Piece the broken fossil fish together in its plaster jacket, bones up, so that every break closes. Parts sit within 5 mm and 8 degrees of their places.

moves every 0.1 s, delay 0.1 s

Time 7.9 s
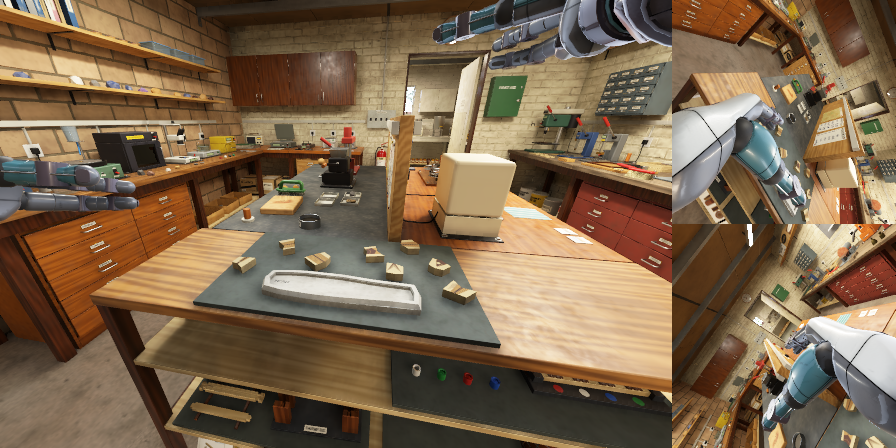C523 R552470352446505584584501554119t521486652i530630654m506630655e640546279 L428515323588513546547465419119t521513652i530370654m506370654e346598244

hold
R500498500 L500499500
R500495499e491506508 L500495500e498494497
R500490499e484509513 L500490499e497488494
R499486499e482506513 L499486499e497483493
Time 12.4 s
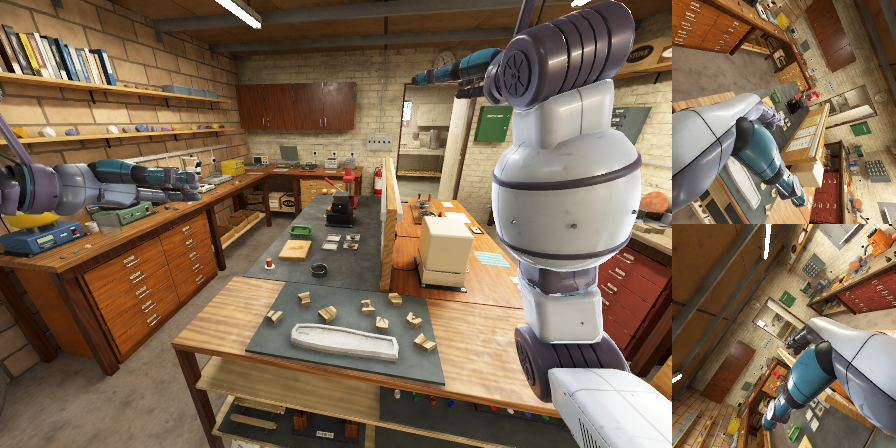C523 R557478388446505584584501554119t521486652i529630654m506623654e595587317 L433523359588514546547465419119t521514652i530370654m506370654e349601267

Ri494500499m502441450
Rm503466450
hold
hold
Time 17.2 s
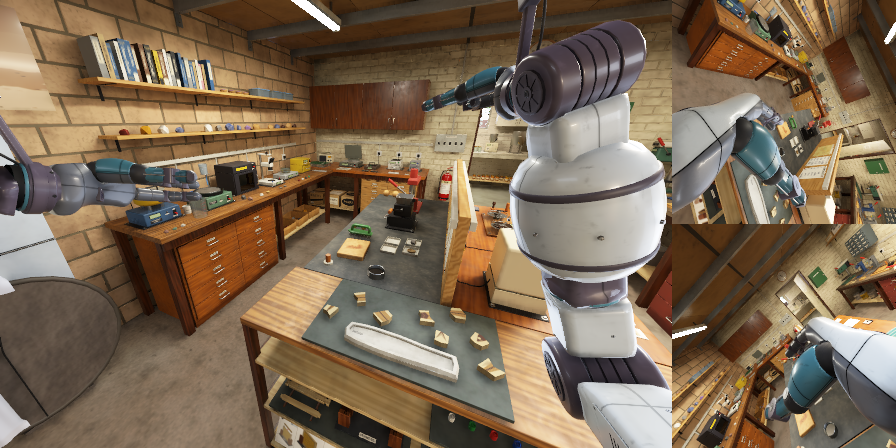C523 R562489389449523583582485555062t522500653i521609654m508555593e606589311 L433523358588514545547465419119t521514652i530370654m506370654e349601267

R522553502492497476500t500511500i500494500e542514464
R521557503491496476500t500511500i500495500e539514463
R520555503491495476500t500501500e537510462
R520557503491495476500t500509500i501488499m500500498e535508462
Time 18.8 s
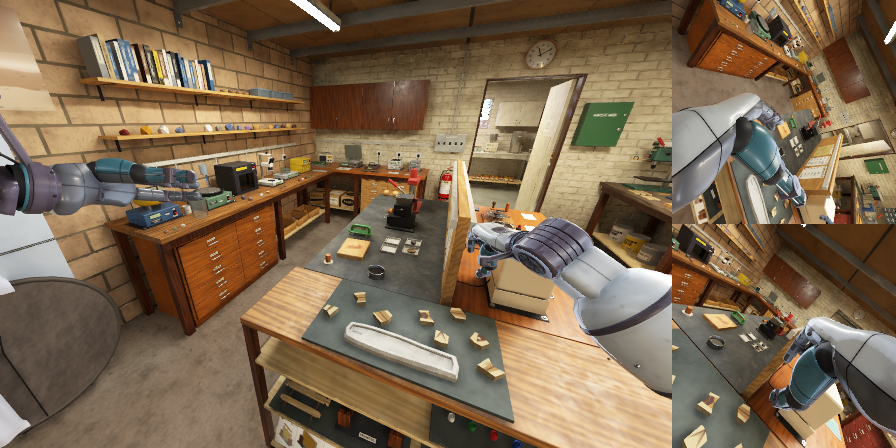C523 R600587393516589543500456590036t522519653i522597654m508555593e652596259 L433523359588514546547465419119t521514652i530370654m506370654e349601267

R520560503490489480500
R520560503490488480500
R519560502491488481500
R519560502491488482500
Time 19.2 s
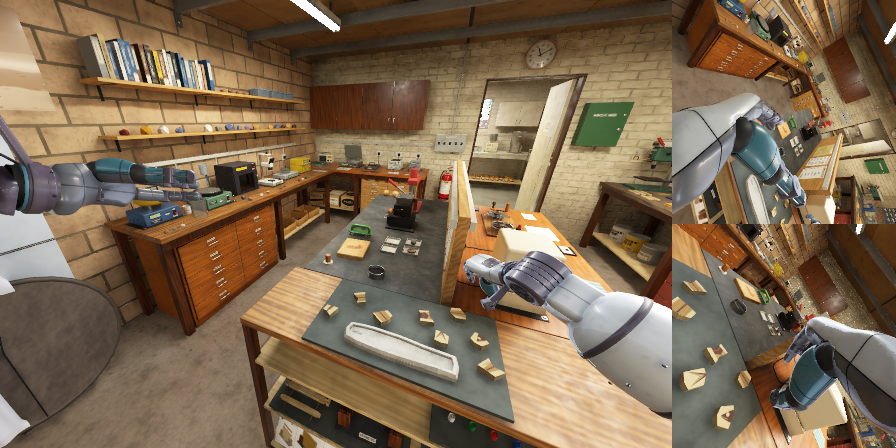C523 R609612394536586535474474593036t522519653i522597654m508555593e654595255 L433523358588514546547465419119t521514652i530370654m506370654e349601267

R518560501491488483500
R515555502493490486500
R511551501495492490500e497506500
R506541500497495494500
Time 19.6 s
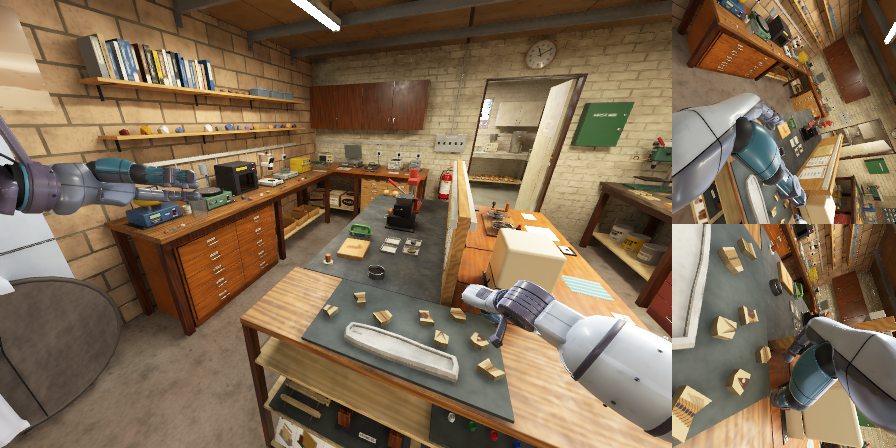C523 R617636395551580532455494589036t522519653i522597654m508555593e654597253 L433523358588514546547465419119t521514652i530370654m506370654e349601267

R503532499
R500522499
R500514499500500500500
R500505500
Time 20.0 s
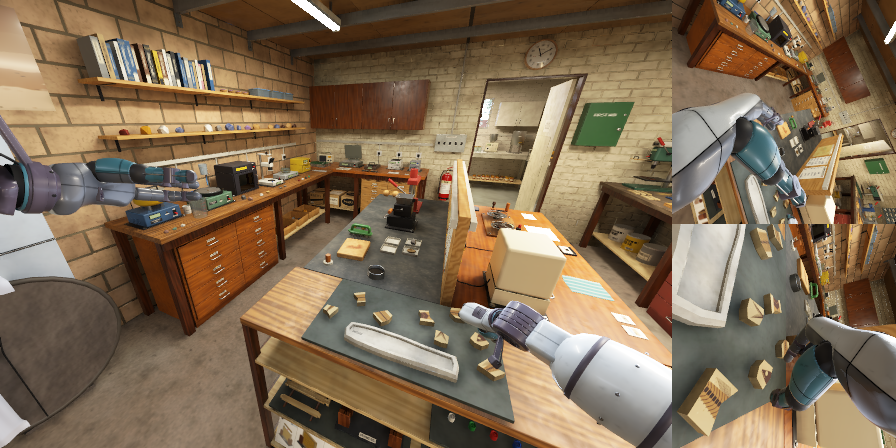C523 R619651395554578532451499587036t522519653i522597654m508555593e652600253 L433523358588514546547465419119t521514652i530370654m506370654e349601267

hold
hold
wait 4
R500502500
R500505499
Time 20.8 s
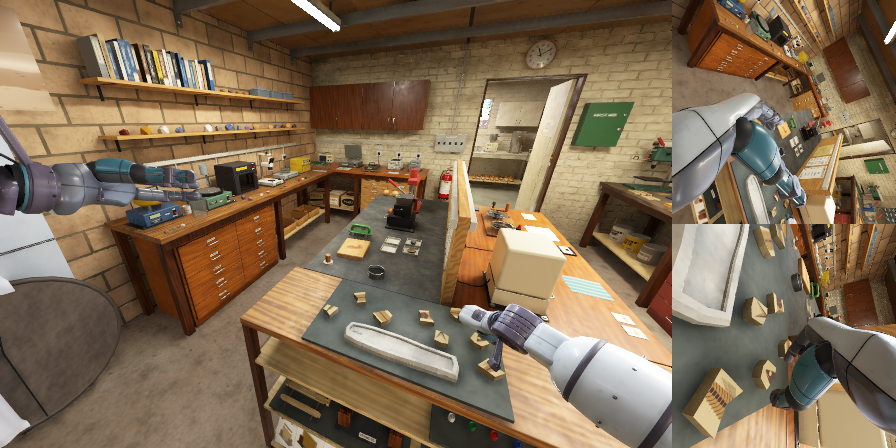C523 R619652395554578532451499587036t522519653i522597654m508555593e652601253 L433523358588514546547465419119t521514652i530370654m506370654e349601267

R499509498
R498512498500501499500t500501500i500499500
R498514499
R499514499t500505500i500495500m500500498
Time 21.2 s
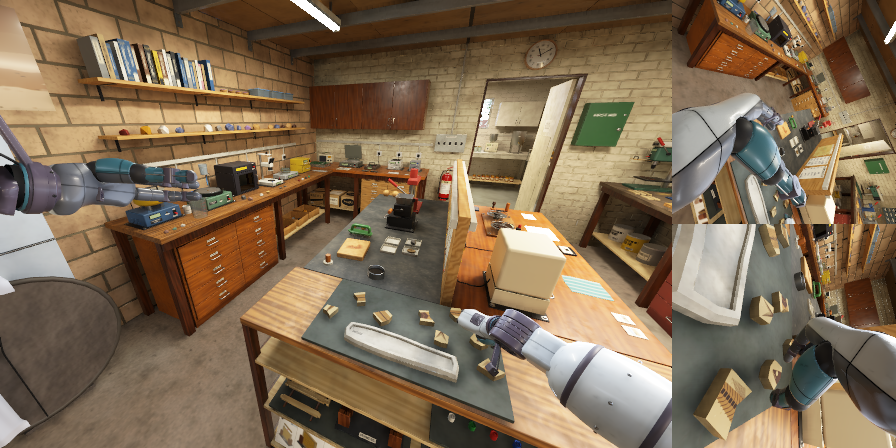C523 R618656395555577531451499587036t522519653i522597654m508555593e651603252 L433523358588514546547465419119t521514652i530370654m506370654e349601267

R500511500t500503500i500498500m500499500
R500507500t500505500i500495500
R500503500t499507500i500496500m500500501
Rt499504500i500496500
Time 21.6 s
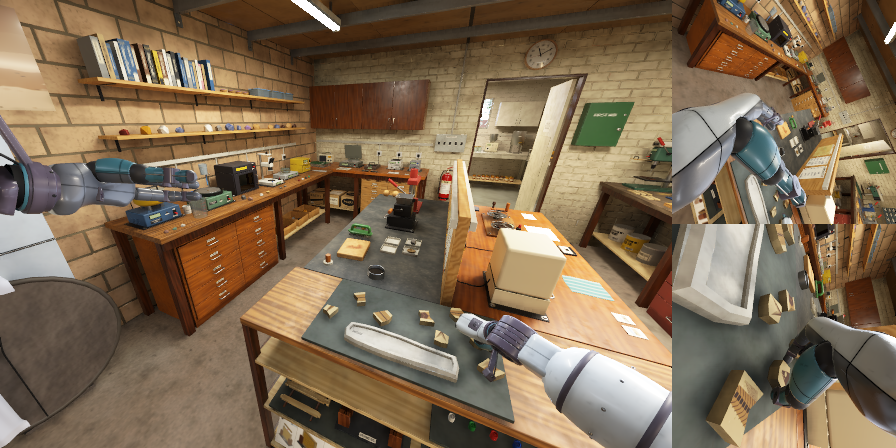C523 R618660395555577531451499587029t522524653i522592654m508554593e650605252 L433523358588514546547465419119t521514652i530370654m506370654e349601267

Rt500504500i501496500
Rt500499500i500499500
Rt500504499i500497499m500500499
Rt501508499i501493499m500500496
Rt501512498i501489498
Rm500500496
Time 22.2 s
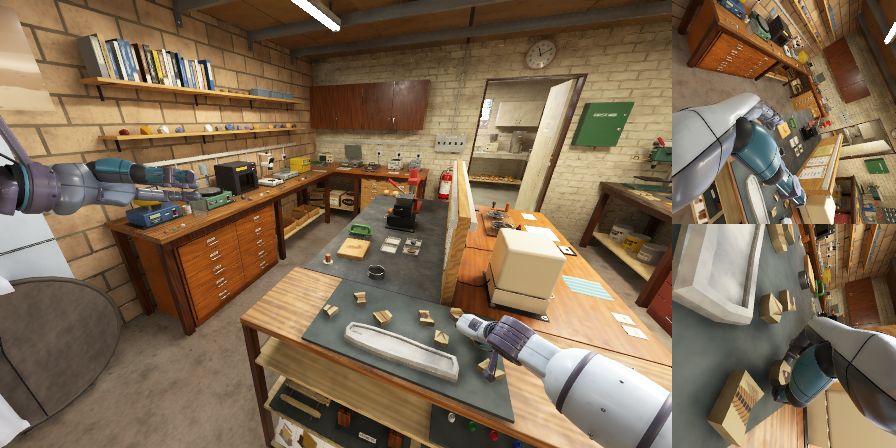C523 R618660395555577531451499587024t521528653i522589654m508554590e650605252 L433523358588514546547465419119t521514652i530370654m506370654e349601267

R499499500t501512498i501489498m500500496
R499494500m500500496
R500488500m500500496
R499478500t501511498m500500496
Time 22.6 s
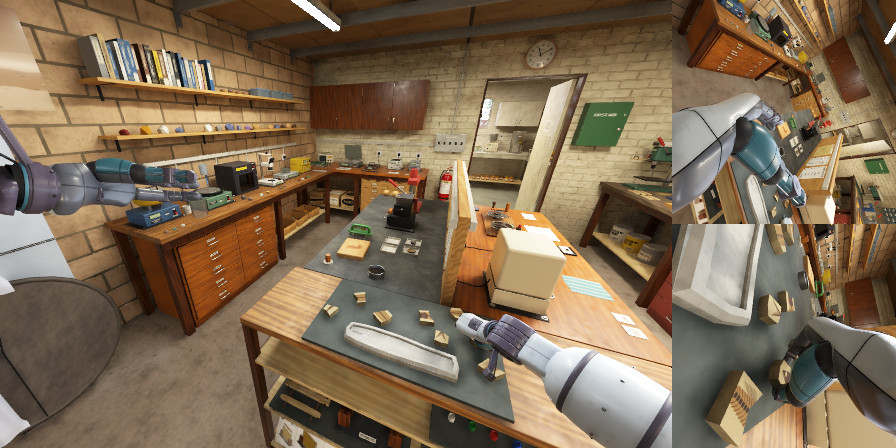C523 R618659394555577532451499587023t521528653i522589654m508554585e650605252 L433523358588514546547465419119t521514652i530370654m506370654e349601267

R495473500500501500500
R486474502500504500500m500500496e498495511
R475480504499507500500
R460489506499510500500
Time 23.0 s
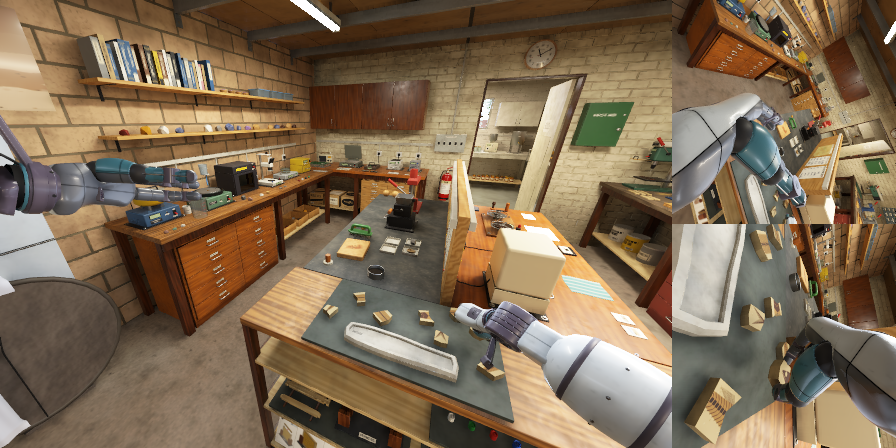C523 R614649395556577530454499589023t521528653i522589654m508554580e651602254 L433523358588514546547465419119t521514652i530370654m506370654e349601267

R447496507500513500500m500502499
R439500508500516500500
R436500509500518499500e448527546
R434500509500518499500e443523547
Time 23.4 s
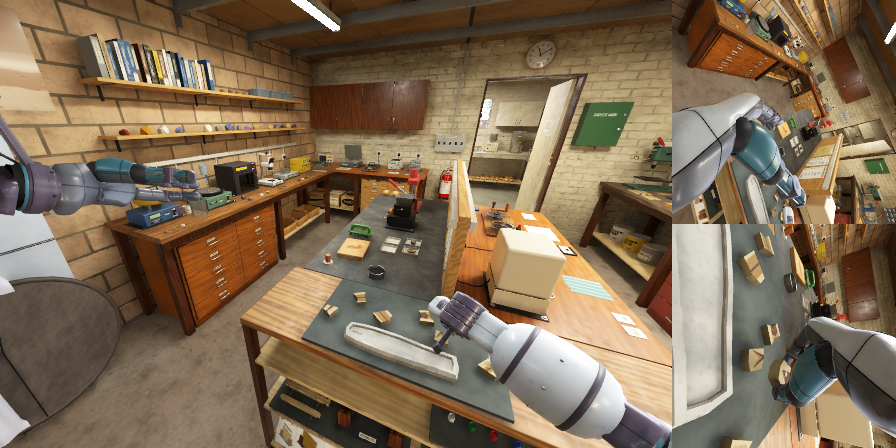C523 R593647397560578518473499596024t522528653i522589654m508556579e638611267 L433523358588514546547465419119t521514652i530370654m506370654e349601267

R433499509500517499500e439519546
R434499508500517499500e435516544
R434500508500518499500e432512542
R434500508500518499500e429507539
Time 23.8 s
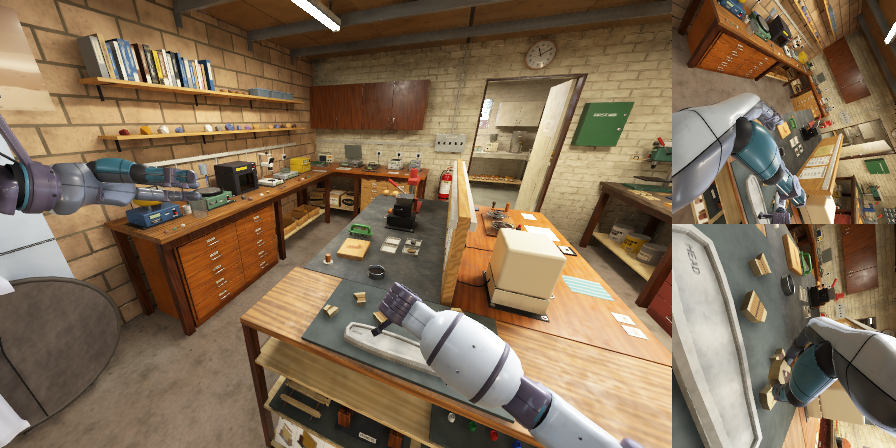C523 R567647400563578502497499600024t522528653i522589654m508556579e614619286 L433523358588514546547465419119t521514652i530370654m506370654e349600267

R434500509500517499500e427503536
R435499509501517499500e426498533
R436501508500517499500e425495529
R441501507500516499500e429491524
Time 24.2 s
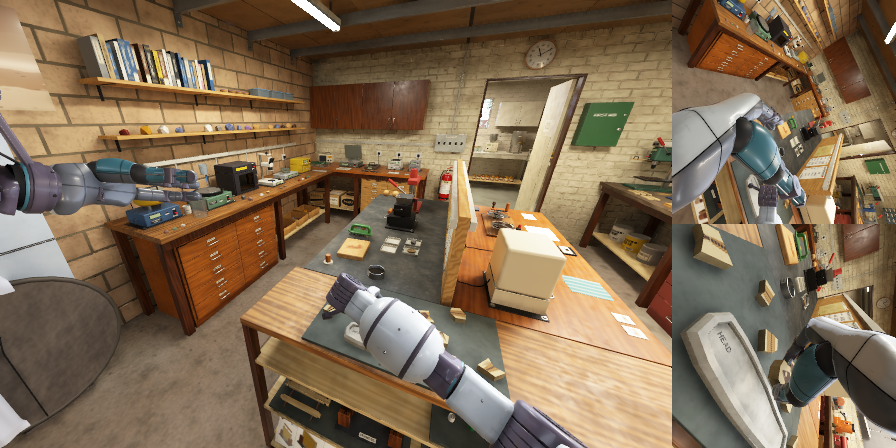C523 R540647403561578486523499597024t522528653i522589654m508556579e584621301 L433523359588514546547465419119t521514652i530370654m506370654e349600267

R447502506501513500500e437489518
R461504504501510500500
R474505503500507500500
R487505501e484495505
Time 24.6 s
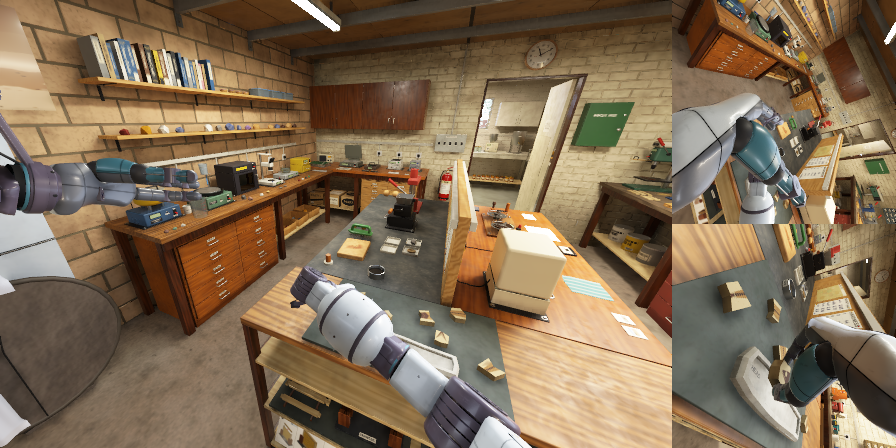C523 R521648405558578475540499592024t522528653i522589654m508556579e558617309 L433523359588514546547465419119t521514652i530370654m506370654e349601267

R495502501e498495504
R500501501501500500500e503497502
hold
hold
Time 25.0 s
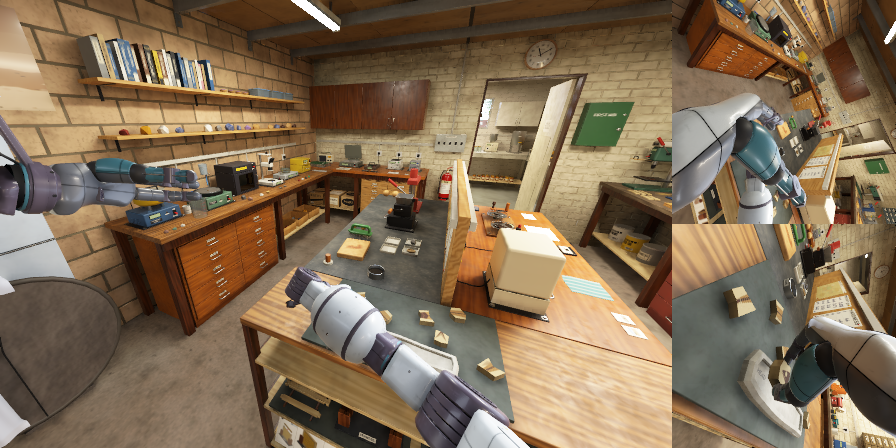C523 R518649405558578474542499591024t522528653i522589654m508556579e554615311 L433523358588514546547465419119t521514652i530370654m506370654e349601267

hold
hold
hold
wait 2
R499501499499500500500
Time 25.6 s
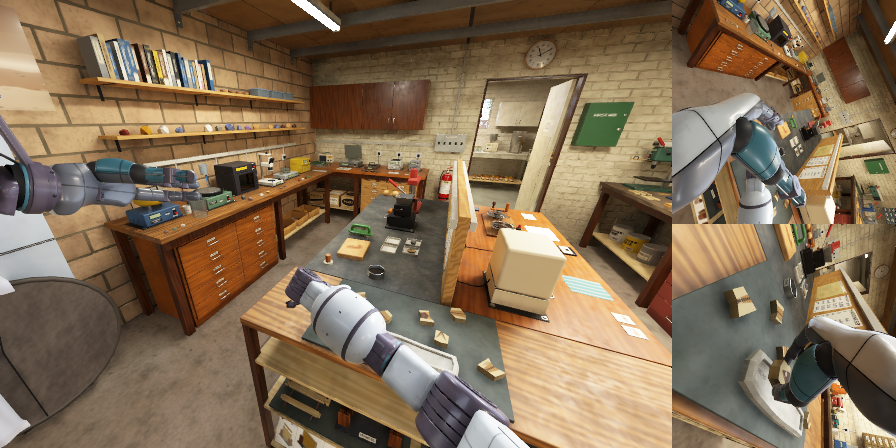C523 R518650405558578475542499591024t522528653i522589654m508556579e554615311 L433523358588514546547465419119t521514652i530370654m506370654e349601267

R499502499
R499504499
R500506500
R500509500
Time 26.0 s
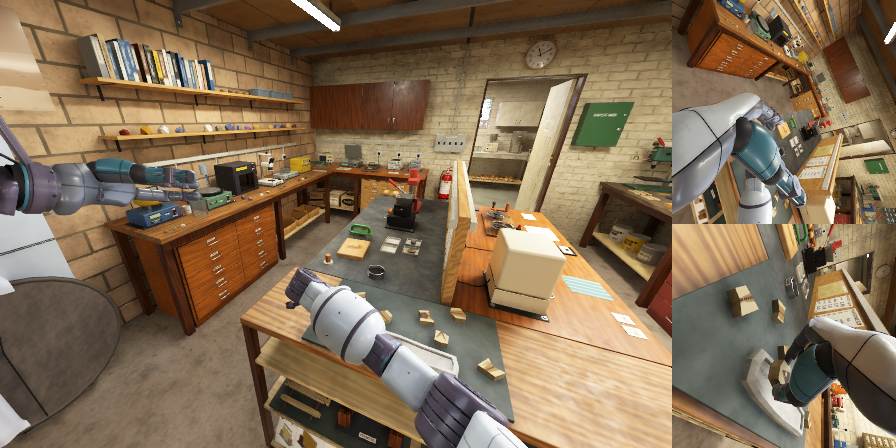C523 R518651405558578474542500591024t522528653i522589654m508556579e554615311 L433523358588514546547465419119t521514652i530370654m506370654e349601267

R500510500e501501500
R499511500e503499501
R500509500500499500500e504497502
R500507500e503496502
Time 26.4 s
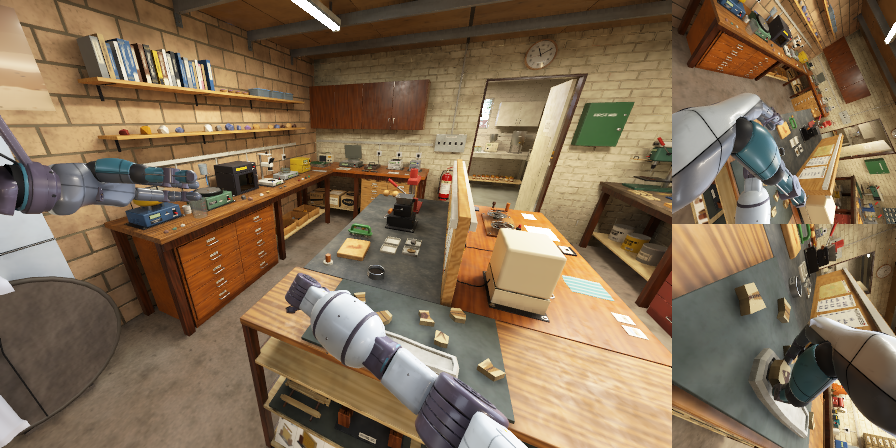C523 R518655404558577474542499591024t522528653i522589654m508556579e554615310 L433523358588514546547465419119t521514652i530370654m506370654e349601267

R500504500
R500503500
hold
hold
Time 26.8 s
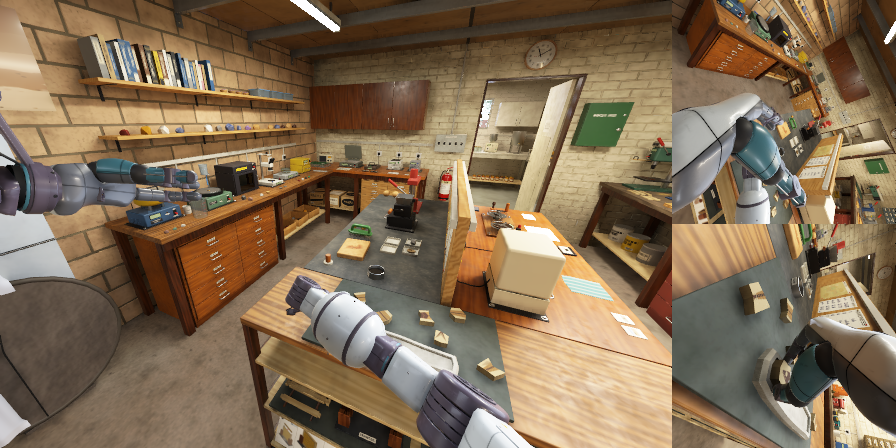C523 R518657405558577474541500591024t520529653i522589654m508556579e555615311 L433523359588514546547465419119t521514652i530370654m506370654e349601267

hold
Rt501505499i501494499
Rt501500500i500500501
R501501500t500499500i500501500
R501500500i500501500
R501496500t499500500i500502500
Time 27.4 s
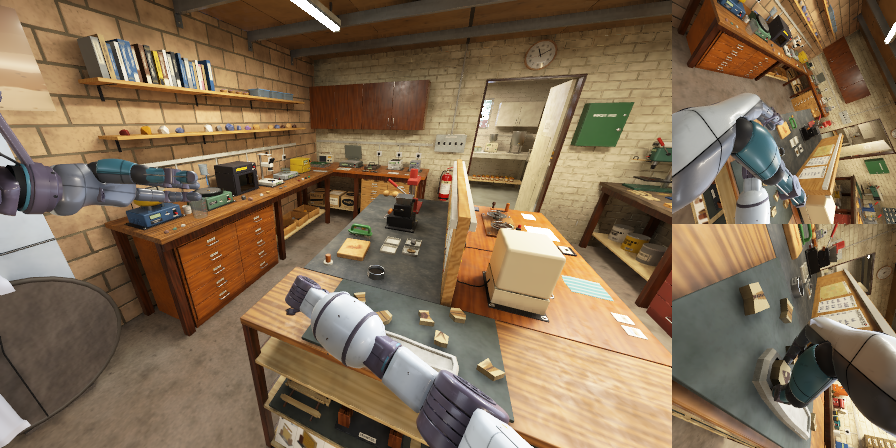C523 R518656405558577474541499591026t521527653i522590655m508556579e555615311 L433523359588514546547465419119t521514652i530370654m506370654e349601267

R501491501t500499500i500502500
R502483501500500501500t500495500i500505500m500500501
R505480501500500502500t500490500i499509500m500499506
R515483502502499506500t500489500i499510500m500500507
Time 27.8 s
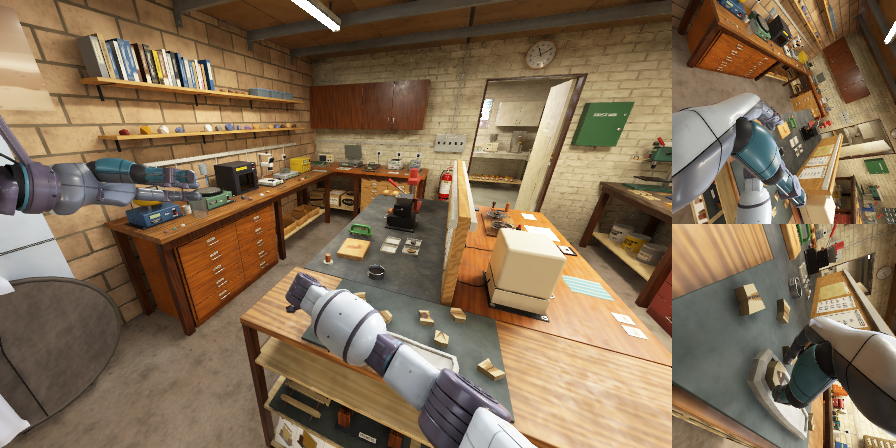C523 R518653405558578474541500591029t521525653i522593654m508556579e556614311 L433523358588514546547465419119t521514652i530370654m506370654e349601267

R526489503504498511500t501493500i500506500m500500507
R543495505507496516500i500502500m500500507e556514483
R555497507508494521500m500499506e568517474
R565498508509494525500m500499505e573519465
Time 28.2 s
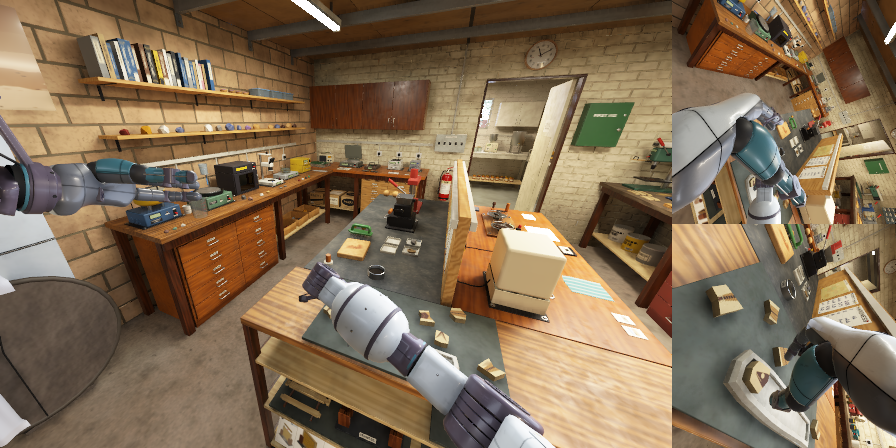C523 R528648407547587481538500593043t521515653i521602655m508556588e571616308 L433523359588514545547465419119t521514652i530370654m506370654e350601267

R568499508509494528500e570519458
R569499509509493529500e565516455
R569500509509493529500e558512455
R570501510508493529500
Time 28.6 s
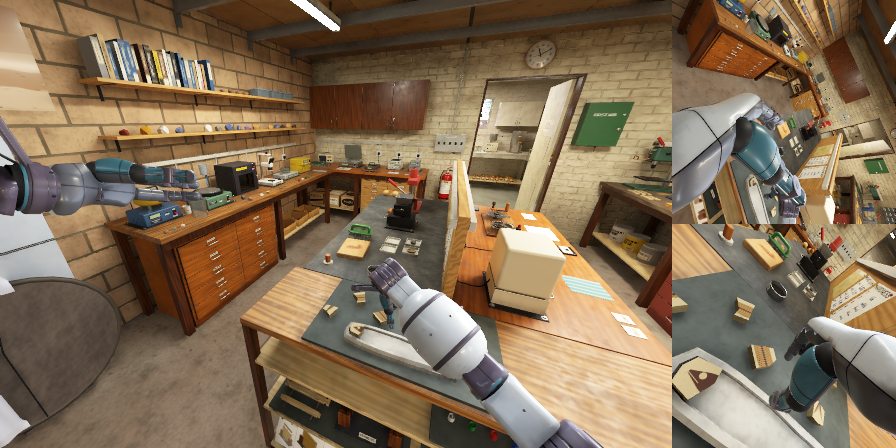C523 R553648411512599496528501596043t522515653i521602655m508554593e599623292 L433523358588514545547465419119t521514652i530370654m506370654e349601267

R570502510507493529500
R565503510506494527500
R557506509505495524500
R543508507504497519500
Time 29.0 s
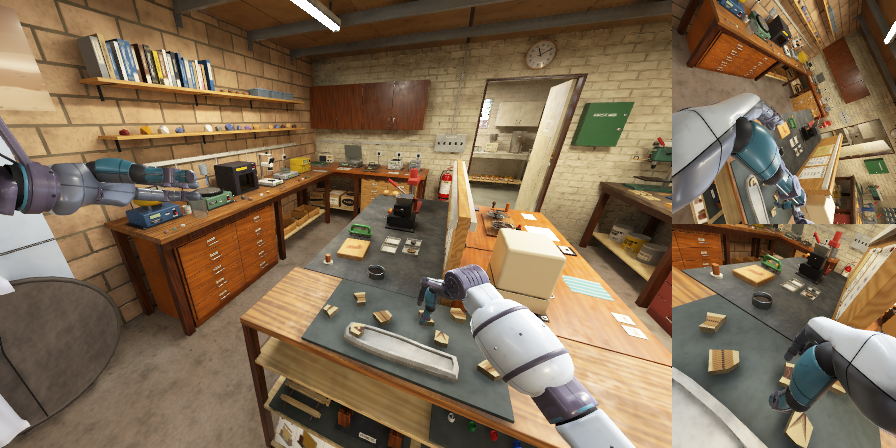C523 R579648415473596504518501598043t522515653i521602655m508554593e616625278 L433523358588514545547465419119t521514652i530370654m506370654e349601267

R529508505503498513500
R514507502502499507500
R505505501
hold
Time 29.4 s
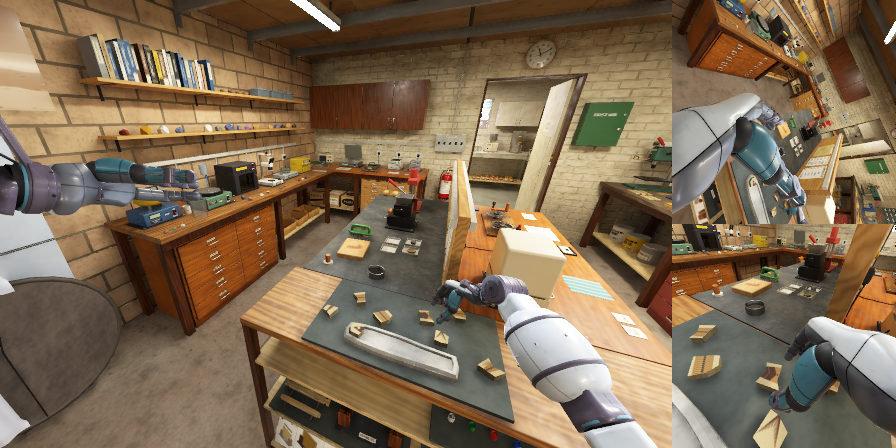C523 R592650417454589507513500599043t522515653i521602655m508554593e619625275 L433523358588514546547465419119t521514652i530370654m506370654e349601267

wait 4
R500500500
hold
hold
R498502503
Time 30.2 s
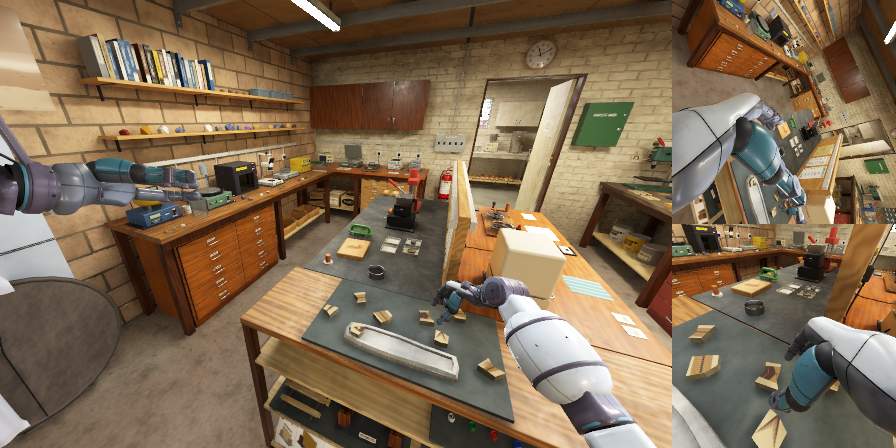C523 R592651417454589507514499599043t522515653i521602655m508554593e619625275 L433523358588514546547465419119t521514652i530370654m506370654e349601267

R494505506500500501500
R489510508
R485514509t500502500i500498500
R486516507
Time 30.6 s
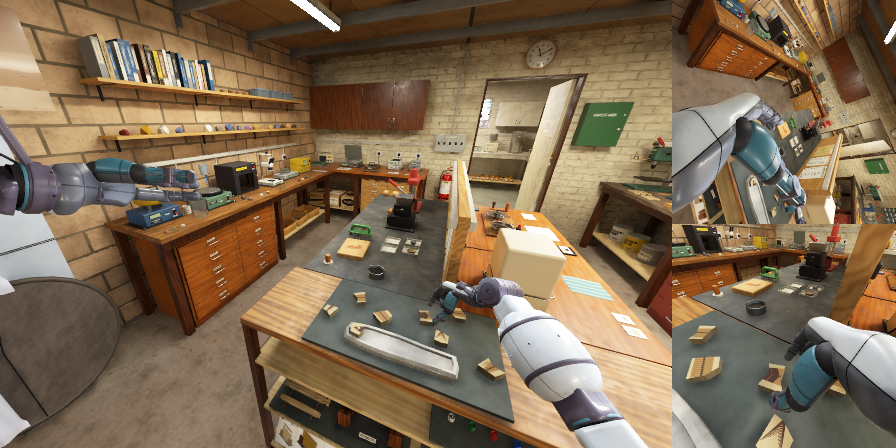C523 R589654420453588507514500599043t522515653i521602655m508554593e617625277 L433523358588514546547465419119t521514652i530370654m506370654e349601267

R488515504t500506500i501495500m500500498
R494511501t500502500i500498500m500499500
R498507499t500504500i500495500m500500501
R500503499t500504500i500495500m500500501
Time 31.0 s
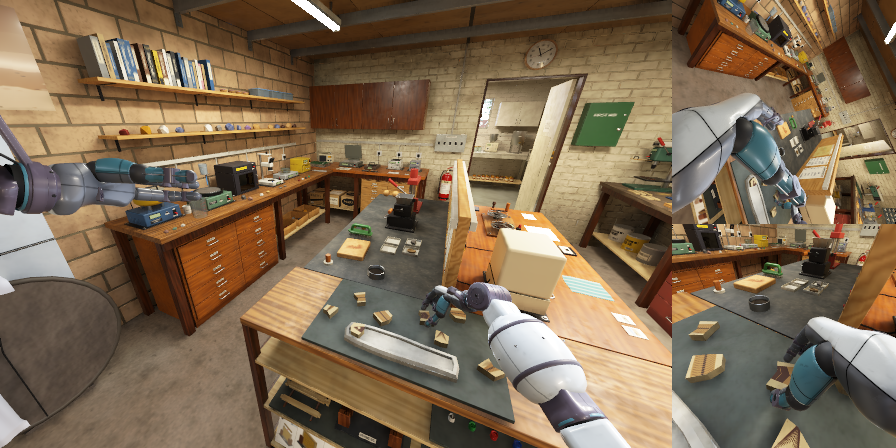C523 R585659421453588507514500599037t522519653i522598655m508554592e613627278 L433523358588514546547465419119t521514652i530370654m506370654e349601267

Ri500495500
Rt500504500i500501500
Rt500501500i500498500
Rt500505499i500494499m500500498
Rt501509499i501488499m500499496
Rt501511498i502488498
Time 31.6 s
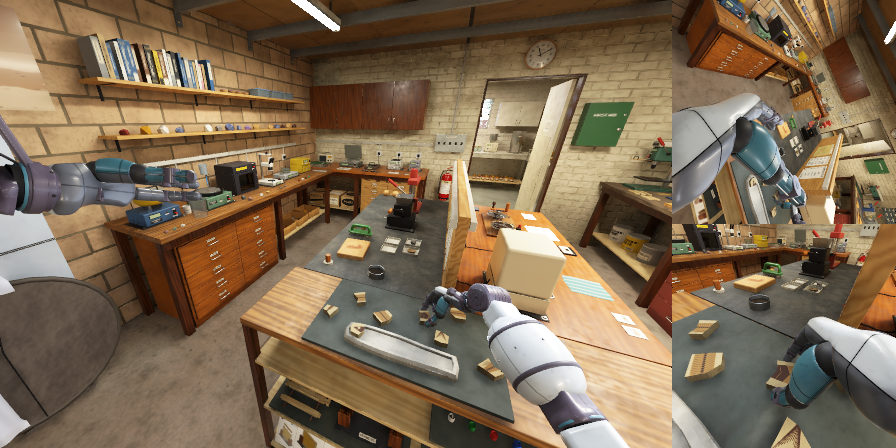C523 R585660421453588507514499599031t521522653i521594655m508554592e613627278 L433523358588514546547465419119t521514652i530370654m506370654e349601267

Rt501512498i502488498m500500496
R500499500m500500496
R500494500m500500496
R500488500m500500496
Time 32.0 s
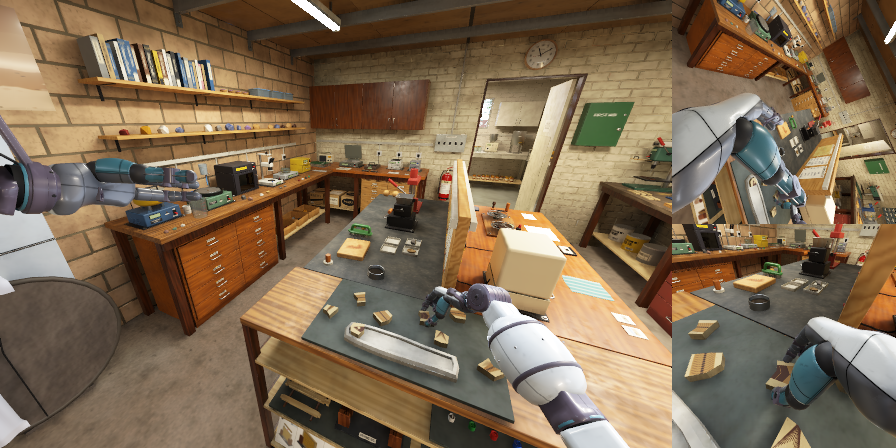C523 R585660421453588507514499599030t521523653i522592654m508554587e613627278 L433523358588514546547465419119t521514652i530370654m506370654e349601267

R499478500
R496472499m500500496
R488472495500501500500
R478480490500503500500m500501497
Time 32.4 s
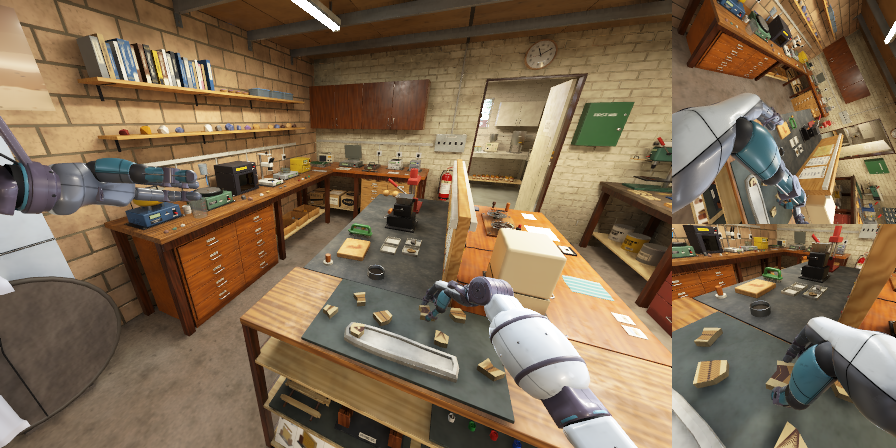C523 R584651421453588507514499599030t521523653i522593654m508554583e614626278 L433523358588514546547465419119t521514652i530370654m506370654e349601267

R464490485500505500500
R453495481500507500500
R445499478500508500500m500501499
R441500476500508501500
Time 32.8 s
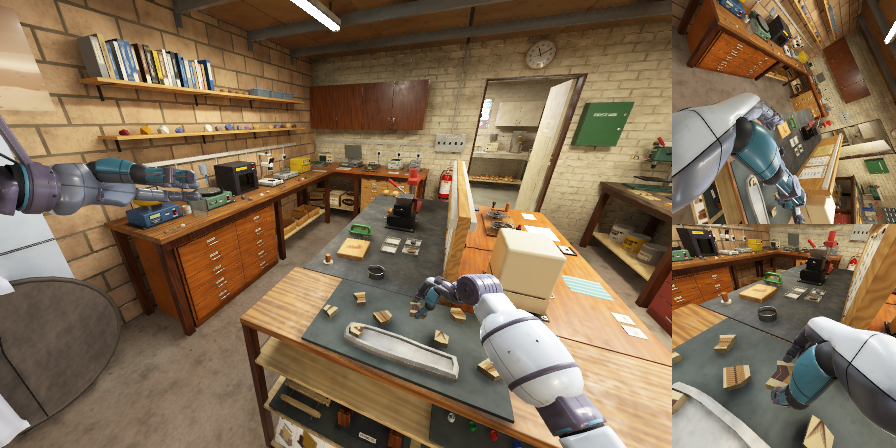C523 R571646416454588511521499598030t521523653i522593654m508555580e612630275 L433523358588514545547465419119t521514652i530370654m506370654e349601267

R440500475500508501500e476521490
R442499476499508500500
R447500478499507500500
R452503481499506500500
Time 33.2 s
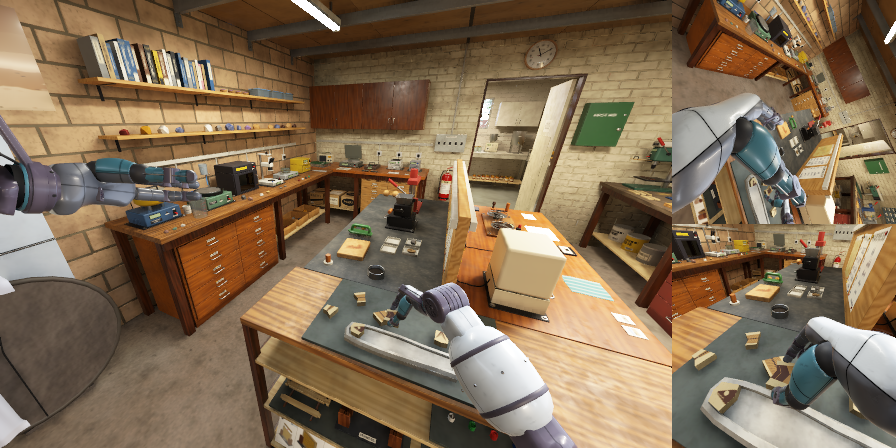C523 R547646406455588517533499594031t521523653i522593654m508556579e602640270 L433523358588514545547465419119t521514652i530370654m506370654e349601267

R464506486500505500500
R476505491500503500500
R488505495
R495503498
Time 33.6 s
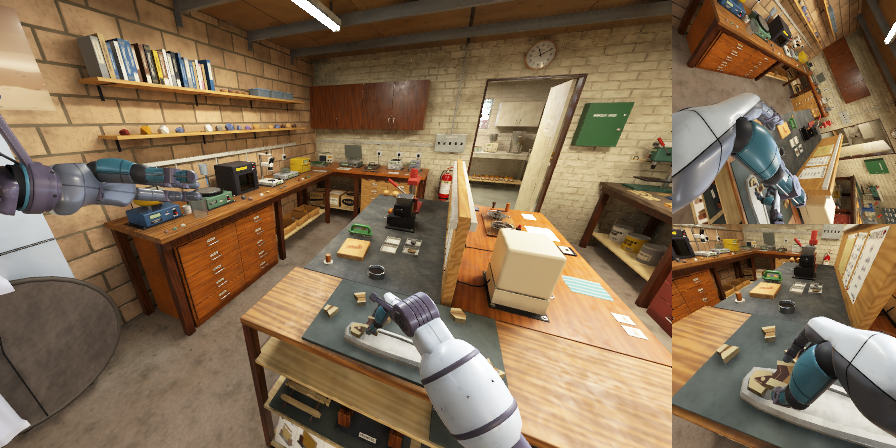C523 R531648400457588520541499591031t521523653i522593654m508556579e592646268 L433523359588514546547465419119t521514652i530370654m506370654e349601267

R500502499
hold
hold
hold
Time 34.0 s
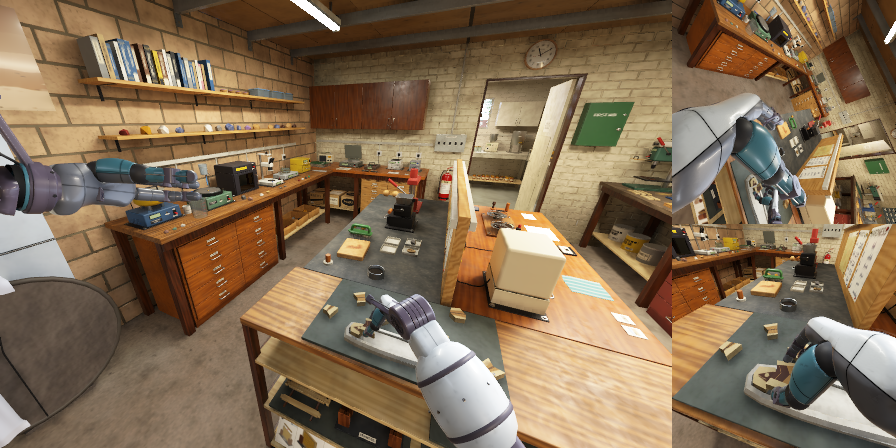C523 R530649399457588520540500591031t521523653i522593654m508556579e591646268 L433523359588514546547465419119t521514652i530370654m506370654e349601267

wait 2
R500500501500501500500
R501500502499501500500
R501502502499501500500
R501504502499501500500
R500508501
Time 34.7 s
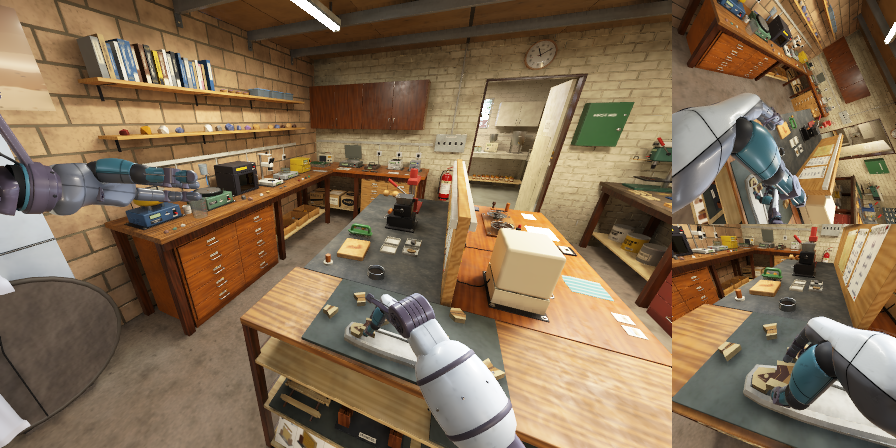C523 R530649400457588519541500591031t521523653i522593654m508556579e591646268 L433523359588514546547465419119t521514652i530370654m506370654e349601267

R500509500
R499511500
R498511500
R497509501t502512499i501488499
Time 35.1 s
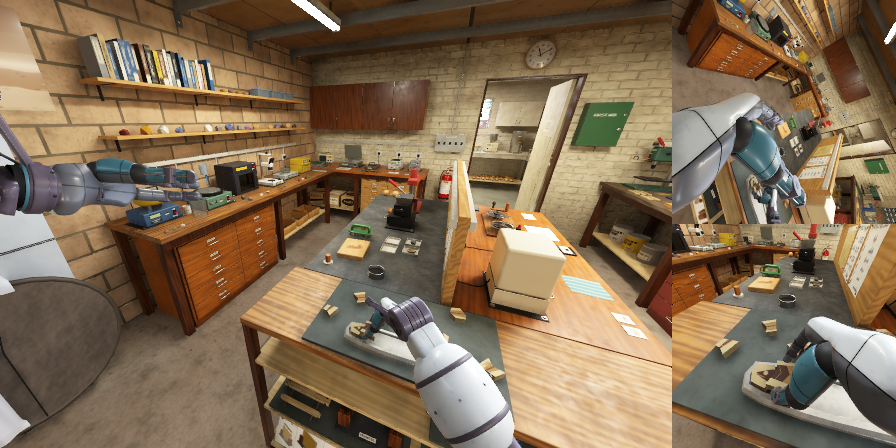C523 R530653400457588519542501591031t521523653i522593654m508556579e590647267 L433523359588514546547465419119t521514652i530370654m506370654e349601267

R497508501e500500500
R498506501
R500503500
hold
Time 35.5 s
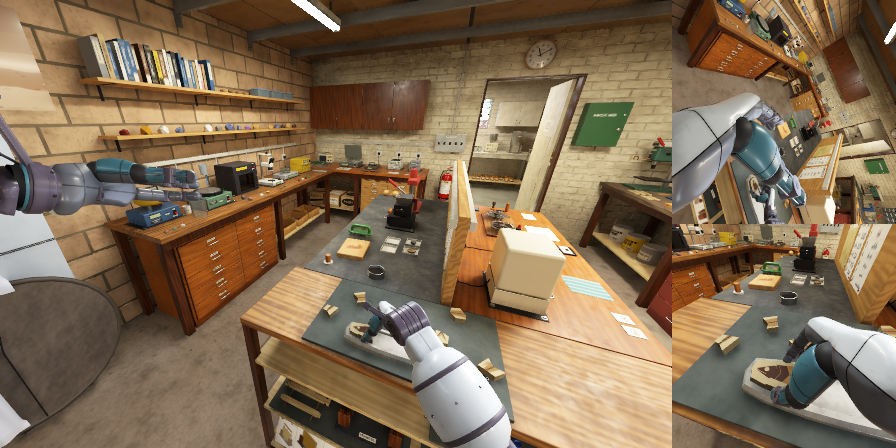C523 R529656401457588519542501591031t522523653i522592655m508556579e590647267 L433523359588514546547465419119t521514652i530370654m506370654e349601267

R500502500
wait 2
Rt500506499i500494499
R500501500t499500500i500499500
R500500500t500499500i500501500
R500499500
